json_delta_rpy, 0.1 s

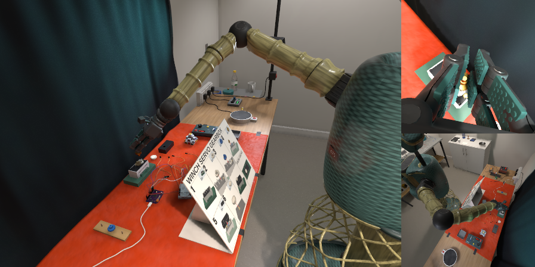R 933 -234 157, 71 19 -67, 26 -97 0, 11. Base. Camera 593 616 701, 5 -87 -50, -100 -3 -5

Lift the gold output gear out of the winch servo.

{"arm": {"position": {"x": -9.2, "y": -23.6, "z": 0.0}, "grip": 0.00}}
